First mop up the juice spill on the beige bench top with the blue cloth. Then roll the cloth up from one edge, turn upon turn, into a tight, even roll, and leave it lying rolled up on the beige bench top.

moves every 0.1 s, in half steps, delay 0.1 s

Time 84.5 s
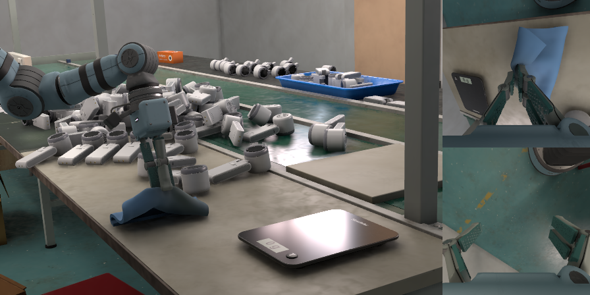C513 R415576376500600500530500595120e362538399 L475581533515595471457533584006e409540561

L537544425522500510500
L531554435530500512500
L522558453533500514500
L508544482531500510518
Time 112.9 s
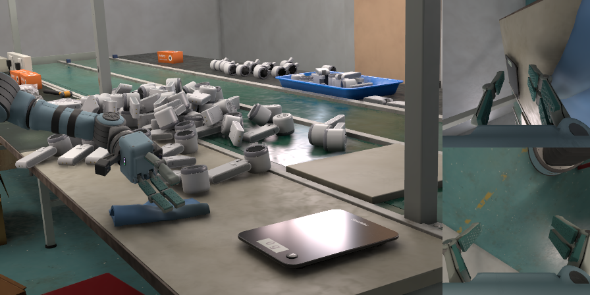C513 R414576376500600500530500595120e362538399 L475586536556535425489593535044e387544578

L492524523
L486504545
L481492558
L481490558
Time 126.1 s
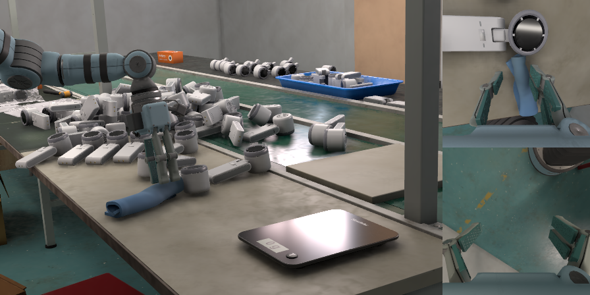C513 R414576376500600500530500595120e362538399 L467585582509598485552482416053e401527589

hold
hold
hold
hold
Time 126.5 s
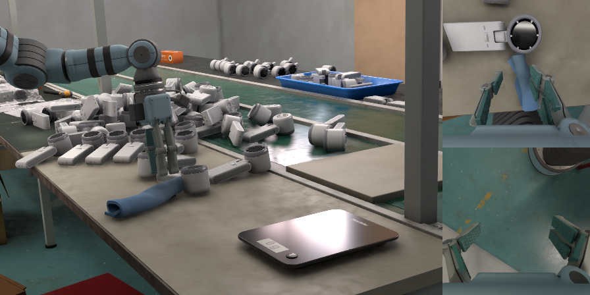C513 R414576376500600500530500595120e362538399 L467583582507599488551486415053e402527588

hold
L500470500502502501512
L498440499500500500524
L490424494500500500500
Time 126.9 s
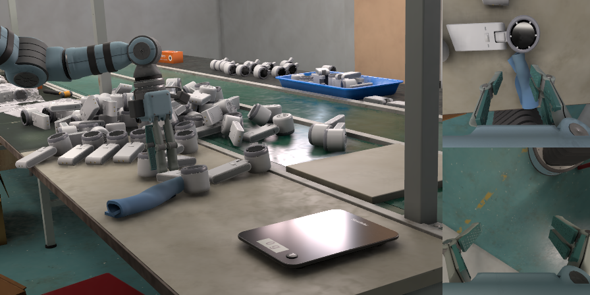C513 R415576376500600500530500595120e362538399 L466575582507599488551486415073e402525590

L476426489500500500519
L464432482
L456442480
L468466484
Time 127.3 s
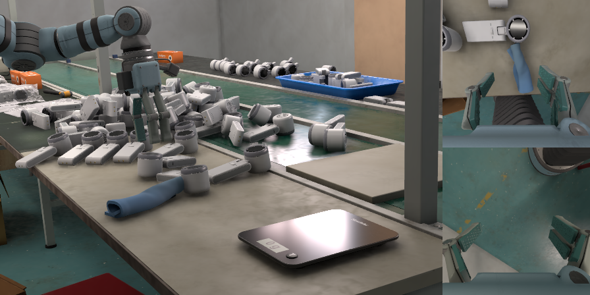C513 R414576376500600500530500595120e362538399 L460564579508599489551487415084e398516598

hold
hold
hold
L506528490501496503500
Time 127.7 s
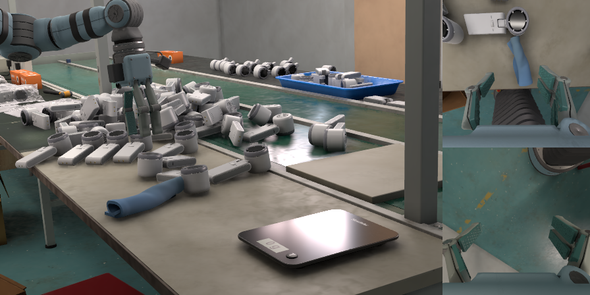C513 R415576376500600500530500595120e362538399 L459562578507599488551486415084e397515600

L513556477503492504500
L515574469503488502500
L516572470504488500500
L516572472506488501500
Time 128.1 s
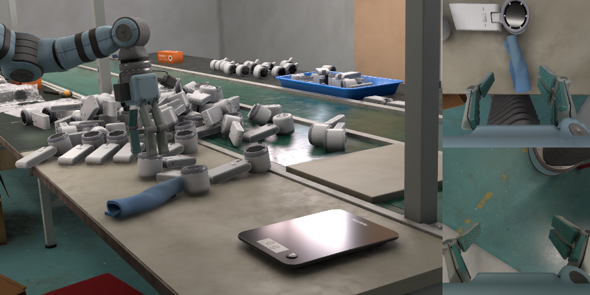C513 R415576376500600500530500595120e362538399 L462575573506599490557489419084e400527590

L513572473505490503500
L508568482
L504562493503496499500
L502550497
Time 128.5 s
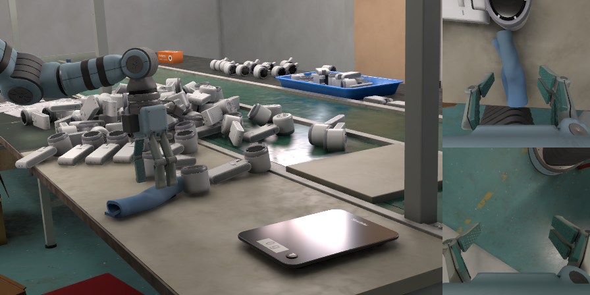C513 R415576376500600500530500595120e362538399 L464591569504600493562492422084e402535580

L503536495
L510520487501502498500
L518508476501504498500
L525500463501508498500
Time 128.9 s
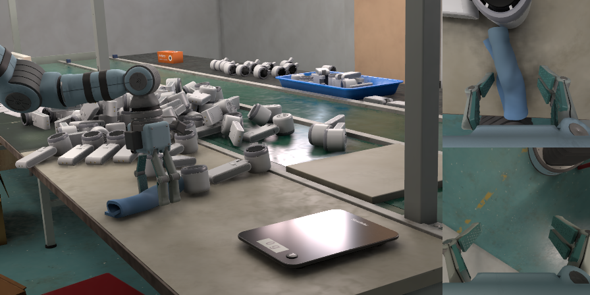C513 R414576376500600500530500595120e362538399 L466595566504600493560492420084e403537575

L528498458501510498500
L530498455501510498500
L531500453498510499500
L531500453498510499500
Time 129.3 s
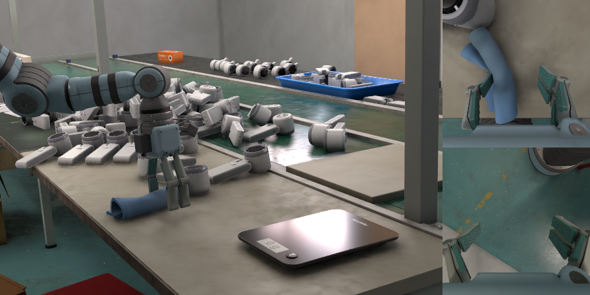C513 R414576376500600500530500595120e362538399 L472594558504600493555492417084e409538565

L530498455501508498500
L526498462501506498500
L519498474501506498500
L507488492502504501500
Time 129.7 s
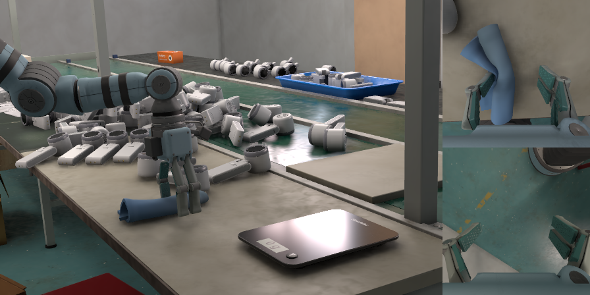C513 R415576376500600500530500595120e362538399 L477594550504600493550492414084e415536557

L493474508505500503492
L487454520509500505500
L483442523512500507500
L489458517
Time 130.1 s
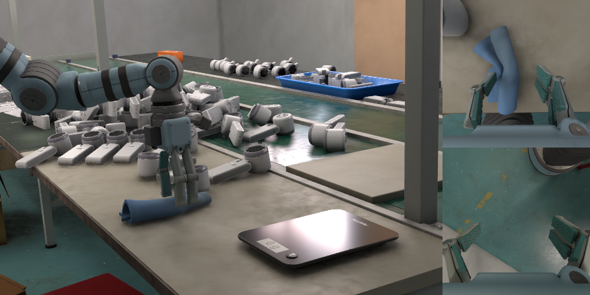C513 R414576376500600500530500595120e362538399 L475586553501600498550498413076e415535559

hold
hold
L500500500
hold
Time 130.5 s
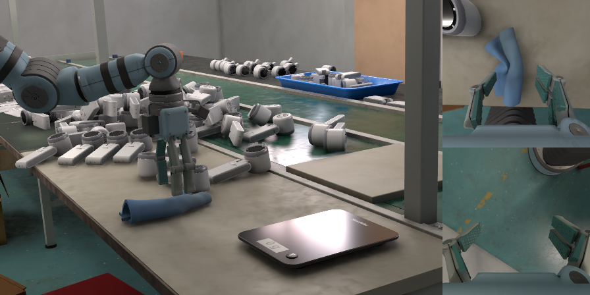C513 R415576376500600500530500595120e362538399 L474584554500600500550500413076e415535559

hold
L531514522506500490500
L562532541511500481500
L559542537513500477500
L538544521512500479500
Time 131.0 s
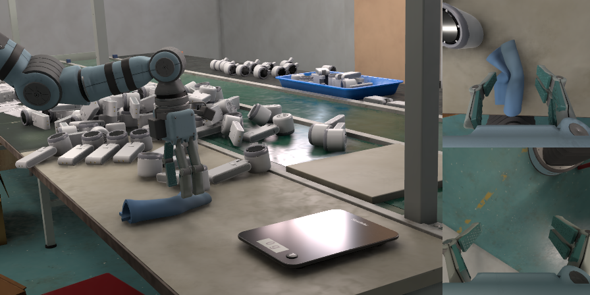C513 R414576376500600500530500595120e362538399 L482588559507600504550500413076e418533558

L517540510
L507532504504502493500
L508518498502504497500
L513508493501508498500
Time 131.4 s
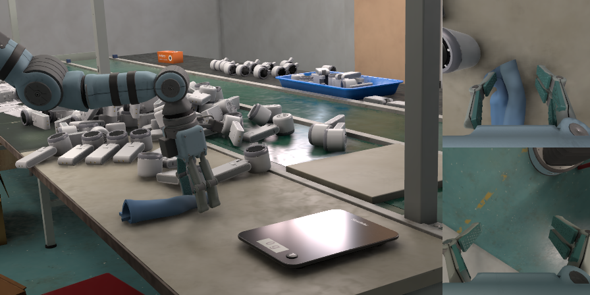C513 R414576376500600500530500595120e362538399 L486596561514599508549500413076e418533556

L521504491501510498500
L524504490498510499500
L526504487498510499500
L522500485498510499500
